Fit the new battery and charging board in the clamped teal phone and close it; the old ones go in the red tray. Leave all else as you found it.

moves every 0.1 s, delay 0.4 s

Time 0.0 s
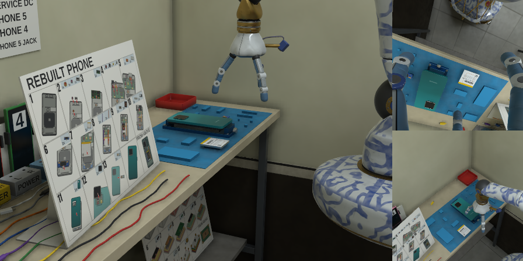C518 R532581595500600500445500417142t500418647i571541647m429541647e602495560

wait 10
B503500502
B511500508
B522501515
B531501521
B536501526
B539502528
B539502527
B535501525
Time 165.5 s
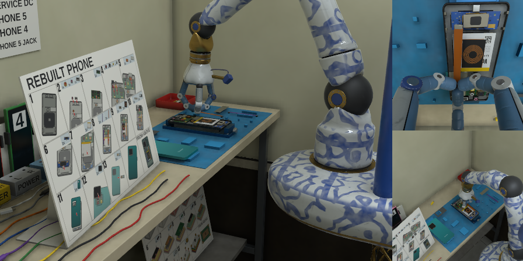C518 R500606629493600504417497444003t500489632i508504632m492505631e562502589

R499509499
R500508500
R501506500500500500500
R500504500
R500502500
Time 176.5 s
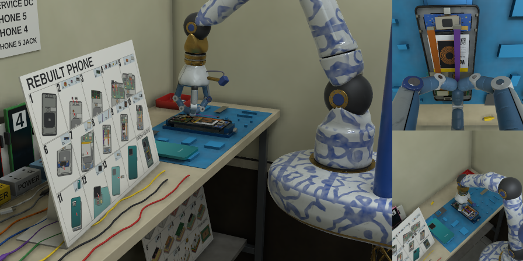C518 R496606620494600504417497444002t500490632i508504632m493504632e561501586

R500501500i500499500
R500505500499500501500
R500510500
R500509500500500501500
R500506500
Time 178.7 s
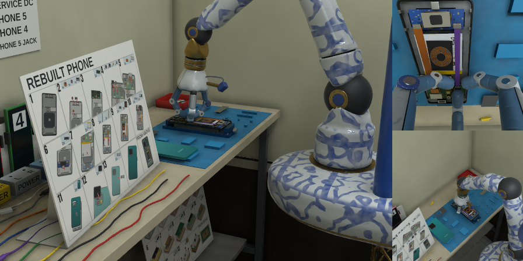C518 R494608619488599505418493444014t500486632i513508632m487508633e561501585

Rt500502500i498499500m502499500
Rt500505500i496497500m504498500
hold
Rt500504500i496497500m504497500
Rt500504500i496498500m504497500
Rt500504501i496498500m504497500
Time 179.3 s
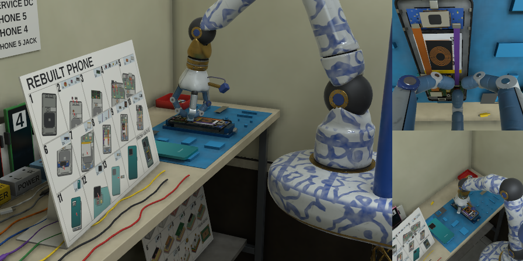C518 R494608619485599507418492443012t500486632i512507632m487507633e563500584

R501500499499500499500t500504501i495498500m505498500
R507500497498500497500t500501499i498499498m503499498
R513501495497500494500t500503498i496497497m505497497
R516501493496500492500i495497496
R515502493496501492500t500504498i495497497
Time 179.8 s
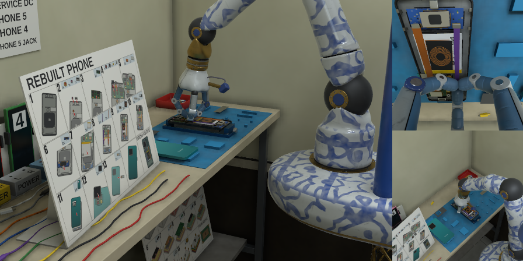C518 R495608619486599507418492443000t500493633i507504633m492504633e563500584

R511503495497501494500
R506504497499500496500
R502505499
R501505500
R501507500t500506496i491495494m508495494
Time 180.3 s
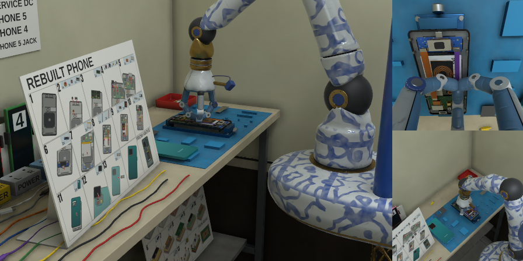C518 R502609616497600501417498444000t500493633i507504633m493504634e563500584

R501509500t500513491i483490486m516490486
Rt500518485i477486476m523487476
Ri476486476m524487476
R501505500i478486477m523487477
R501502500i478486478
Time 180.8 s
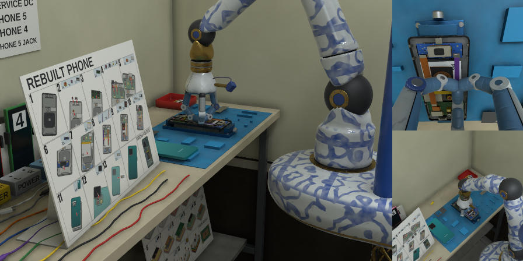C518 R502610615499600501417499444000t500494632i507504633m493504633e562500585

R501499500
R501496500
R500495501
Ri478486477
hold
hold
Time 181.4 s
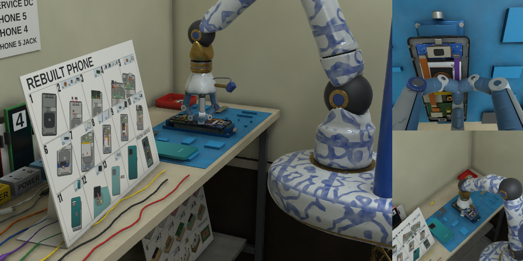C518 R503610615499600501417500444000t500495631i505504632m494504632e562500585

R502495504500499500500t500514488i481488480m520489480
R504490511500497500500t500502496i493495491m507496491
R506490521500494499500t500487500i510505499m491505499
R509493531501492499500t500482502i516509501m485509501
R512495540502490499500t500483504m486509502
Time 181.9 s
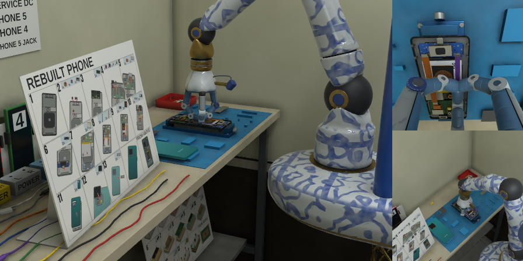C518 R503609615499600501417500444000t500495632i505504632m494503632e563500584

R514496546502488499500t500491501
R514498549502487499500
R514501549502487499500t500500499i501500500m499500500
R514502548502487498500
R514504549502488498500
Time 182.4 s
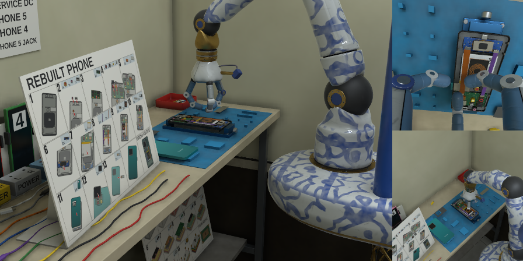C518 R508604631500600502426502433028t500478633i519511633m482511632e565501588

R514507548503488499500
R514509545503488500500
R511511537502490499500
R509513529502493499500
R505513518502496500500
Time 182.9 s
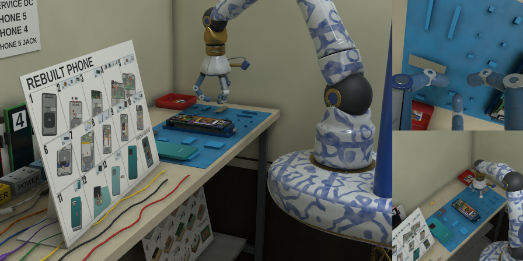C518 R516606658503600505444505417031t500477632i521512633m479512632e564506600

R503512509501498500500
R500507503
hold
hold
hold
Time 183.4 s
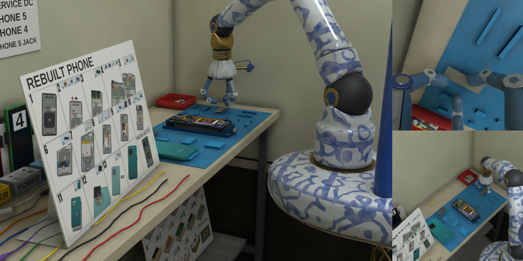C518 R521612673503600508456508410031t500477632i521512633m479512632e564512611

hold
R502503499
R503506499500500499500
R502506500
R500505500
hold
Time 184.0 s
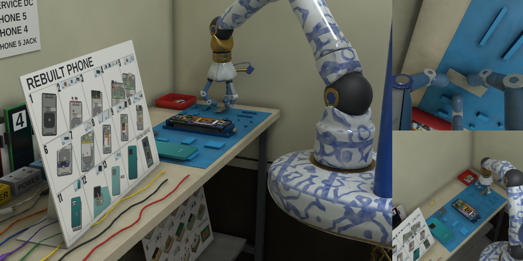C518 R521613674503600508457508410031t500477632i521512633m479512632e563513612

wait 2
Rt500505500i495497500m504498500
hold
Rm504498500
Rt500500499i498499498m502499499
Rt500500501i499500499m501499500
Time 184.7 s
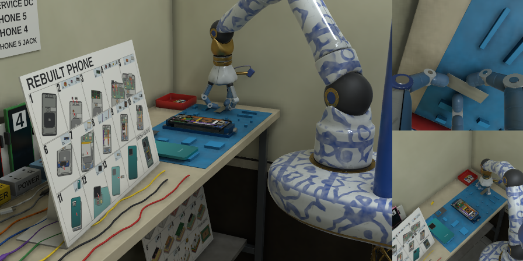C518 R522616674504600508457509410031t500477632i521512633m479512632e563514612

Rt500499500i498499499m501499499
hold
Rt500501499m502499499
R500499500i498499500
R500497500
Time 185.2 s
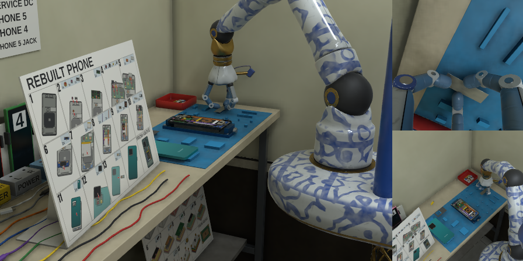C518 R522616674504600508457509410021t500481632i516509632m484509632e563514612

R500493499
R500488497i499500499
R500483491
R499482481
R499483470
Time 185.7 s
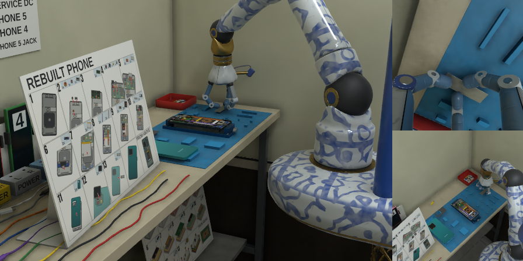C518 R522615674504600508457509410020t500482632i515508632m484509632e563513612

R499485461500500500500
R498488455
R498492452
R498495451
R498496451
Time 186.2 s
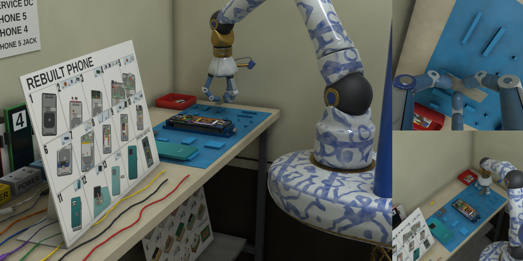C518 R522607666504600508457509410020t500482632i515508632m484509632e565508605

R498498452
R498501454
R499503459
R499504466500500499500
R499505476
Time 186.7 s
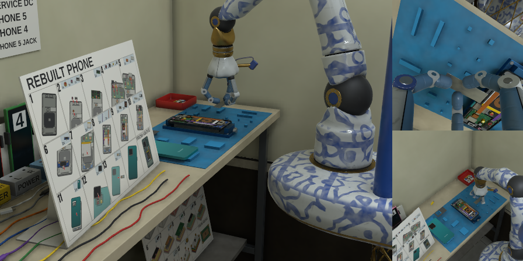C518 R520603640503600509457509410019t500482632i515508632m484509632e570499588

R499506484
R500505491
hold
hold
hold
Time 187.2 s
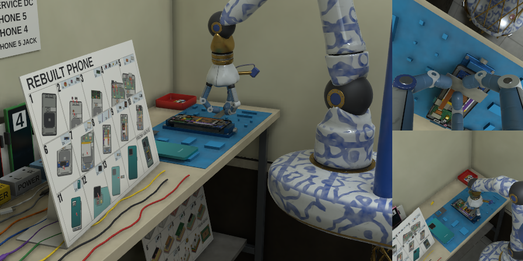C518 R519605620504599510457510410019t500482632i515508632m484508632e573496579

R499505500498499500500
R499510499
R499510500498499500500
R500506500
Ri498499500
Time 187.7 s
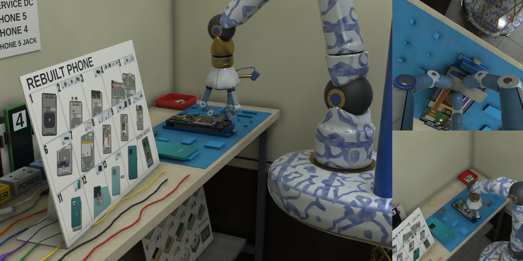C518 R519606618504600509457509410019t500482632i515508632m484508632e573496579

Rt500500501i501501501m500501501
hold
R500501500
Ri502501501
hold
R500500500i502501501m500501502
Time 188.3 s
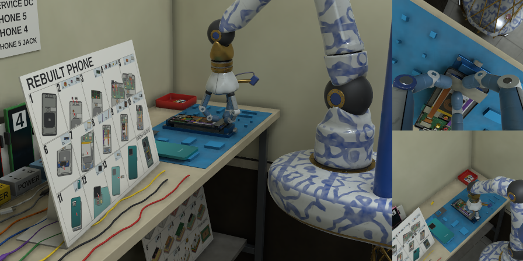C518 R519610618504600506458507410019t500482632i515508632m484509632e571497581

Ri500501500
Ri499500500m500502502
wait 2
Rt500496500i503502500m496504501
Rt500495500i505502500m494505501
Rm493506501
Rm494504501
Rm498500500
hold
R500499500
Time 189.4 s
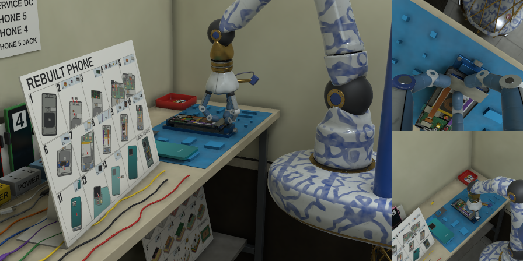C518 R519610618504600506458507410025t500479633i518511633m483511633e571497581

R500494500m500499500
R499490499499500501500
R497489494497501502500m501499500
R496493492495501503500
R497501493496501503500
R499507496
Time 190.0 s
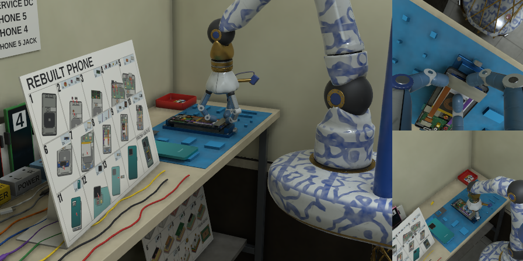C518 R519609618504600506458507410032t500477633i521511633m479513633e572497581

R499505498499500500500
R500502500499500500500
hold
hold
Rt500504500i496498500m504498500
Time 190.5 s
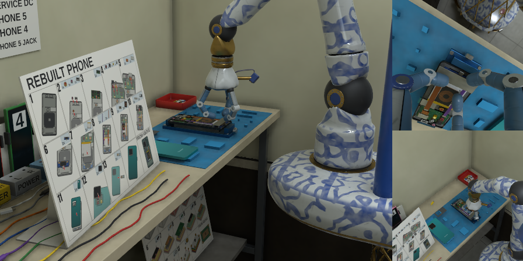C518 R517607614500600501457501410031t500477633i521511633m479512633e573496580

Rt500505500i495498500m505497500
Ri495498500
Rt500504500i495497499m505497499
Rt500503500i495497499m504498499
Rt500503500m503498500
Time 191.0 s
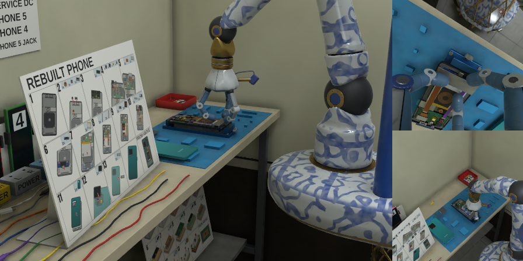C518 R517608614500600500457500410030t500477633i520511633m480511633e573496580

Rt500500499i499499499m501499499
Rt500505496i493496495m508496495
Rt500502500i500500501m501500500
R500503501t500504498i495497497m505497497
R500506501t500498503i503502503m497501503
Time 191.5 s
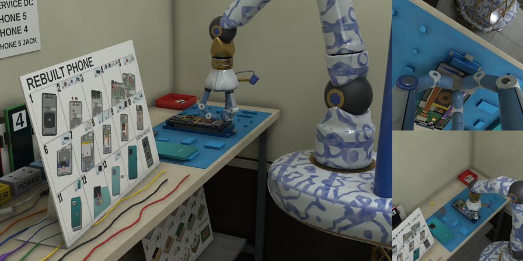C518 R517608614500600500457500410015t500484633i513507632m487508632e573496580

R500507501t500499502
R500505500t500499502
R500505500m498501501
R500507500
R500509500t500499502i503501502m497502502
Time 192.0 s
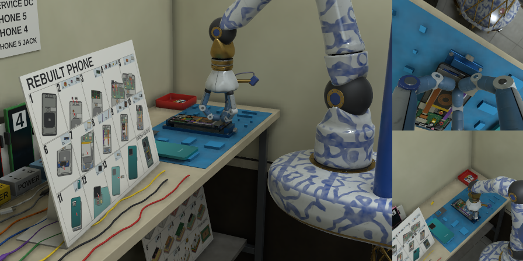C518 R517609615500600500457500410006t500487631i509505630m491505630e572497581

R500510499t500498503
Ri504501503m497502503
R500508499t500498502i502500502m498500502
R500506500t500501500i498498499m502498499
R500503500t500504499i494496497m506496497
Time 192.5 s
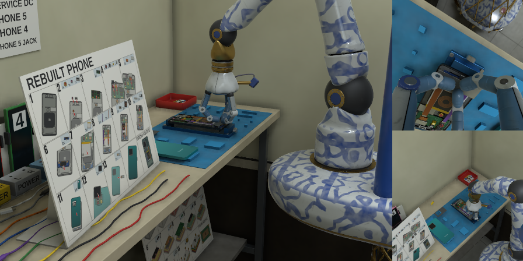C518 R517610615499600500457500410009t500487631i510507631m490506630e572497582

R500498500t500506497i492495495m508495495
R500494499t500505498i494496496m506496496
Rt500496503i505503504m495504504
hold
hold
hold
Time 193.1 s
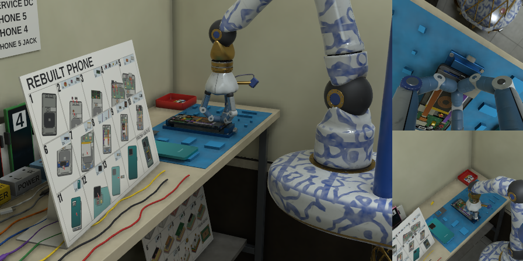C518 R517610615500600500457500410001t500491629i507504629m493503629e572497581

hold
R495495499t500495500i504503500m496502500
R488491498t500489501i509505500m491505500
R477492497t500484500i513508500m487508500
R467495497t500485501i513508501m486508501
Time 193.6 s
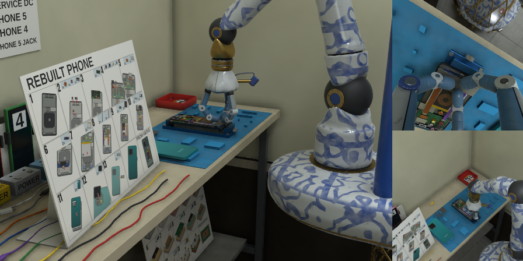C518 R517609615500600500457500410011t500487632i512507633m488507632e572497581

R458497495
R452498494i505503501m495503501
R449500494t500499501
R449503494
R450506494
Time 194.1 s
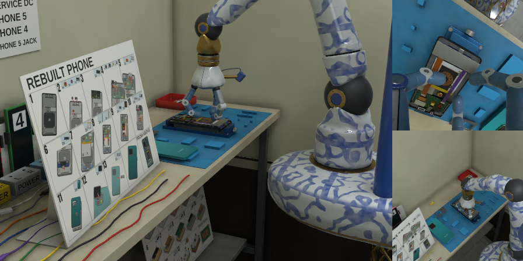C518 R505605613500600500457500410043t500470633i525515633m475515633e568498583

R453508495
R461509495
R470511496
R481512498
R491511499
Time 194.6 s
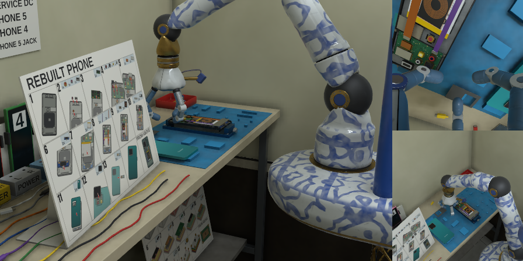C518 R478607611501600500457500410049t500467634i528516634m472516634e550508590

R497506500
hold
hold
hold
R500504499
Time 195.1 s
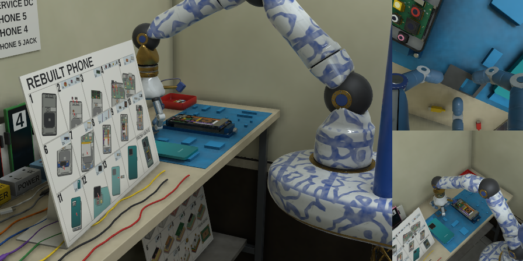C518 R467612609500600500457500410049t500467634i528516634m472516634e539516592

R500509499
R500509500
R500506500
hold
hold
hold
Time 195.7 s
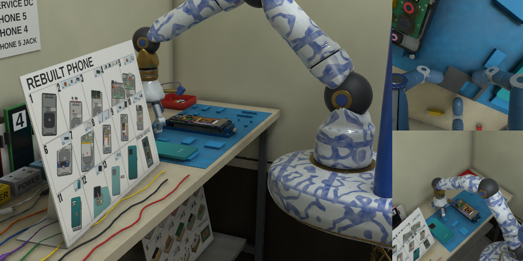C518 R466615609500600500457500410049t500467634i528516634m472516634e538517592

Rt500504498i496498499m504498499
Rt500502499i497498499m503498499
Ri499499499m501499499
Rt500499500i499499499m501499499
Rt500501499i496497498m504498498
Rt500502499i494497498m506497498
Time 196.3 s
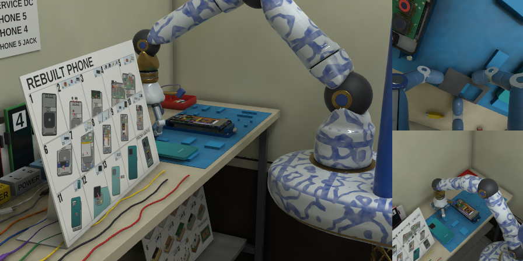C518 R466616609500600500457500410046t500469633i527516633m473516633e538518593

Ri495497498m505497498
Rt500502499
R500499500
R500497500
R500493501
R501488501
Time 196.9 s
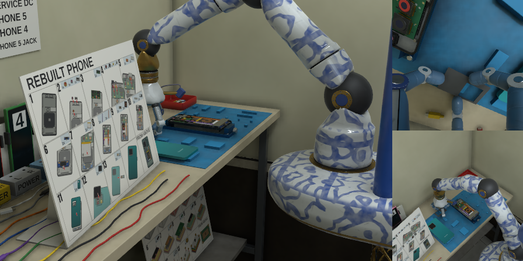C518 R466616609500600500457500410042t500470633i525513632m475514632e538518593

R506483505
R514481511
R523483518
R530485524
R533489527
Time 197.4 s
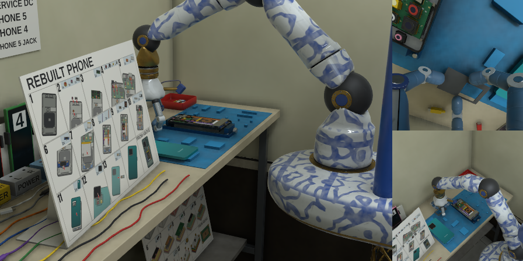C518 R467612610499600500457500410042t500470633i525513632m475513632e539517592

R534494528
R530498525
R525501520
R518503515
R512504510
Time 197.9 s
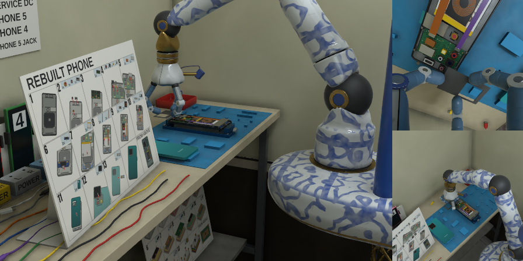C518 R481604621499600500457500410042t500470633i525513632m475513632e550509593

R507503505
hold
hold
hold
R500506500502500500500
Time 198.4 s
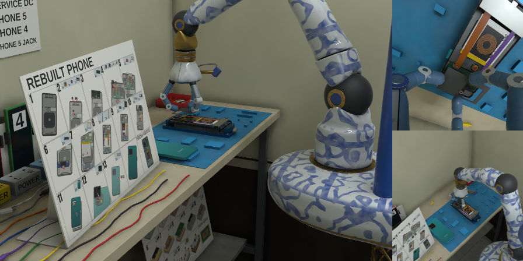C518 R492606629499600500457500410042t500470633i525513632m475513632e557506595

R500511500502501500500
R500510500
R500506500501500500500
R501506500
R501507500t500504499i494498498m506497498
R501509500
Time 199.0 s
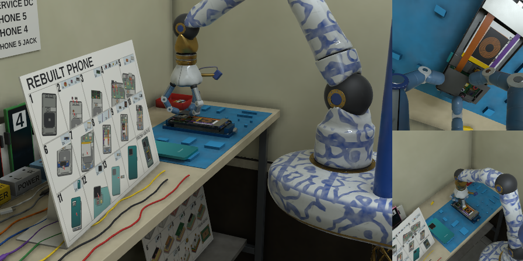C518 R492608630500600502456501410042t500470633i525513632m475513632e556507595

R500511500
hold
hold
R501505500
R501500500
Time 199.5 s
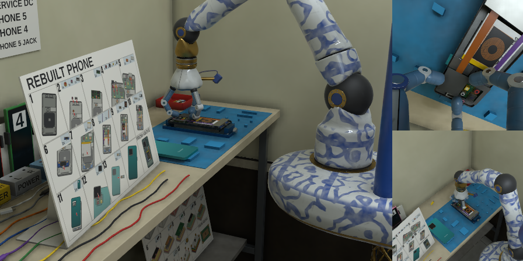C518 R492610630499600503456502410042t500470632i524513631m475513631e555507596

R501500500
hold
hold
R500500500
hold
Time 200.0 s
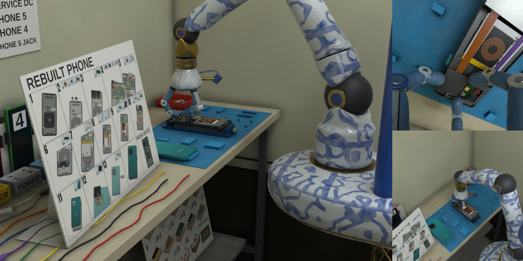C518 R492610630500600503456502410041t500470633i524513631m475513632e555507595

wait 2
Rm506498498
Rt500501500i498500500m502500500
Rt500498500i503502502m498503502
Rt500496501i506504503m495504503
Ri506504503
Rt500497501i506504503m494505503
Ri503502502m495504503
hold
R500499500m496503503
R500494500i502502502m497502502
R500491500t500500501
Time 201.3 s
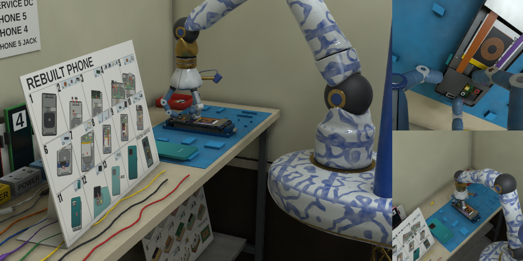C518 R492610630500600503456502410050t500467634i529516634m472516634e556507595

R500493500i500501500m501499499
Ri499499499
Rm502498499
Rm502499499
R500498498t500497504i504502505m497502505
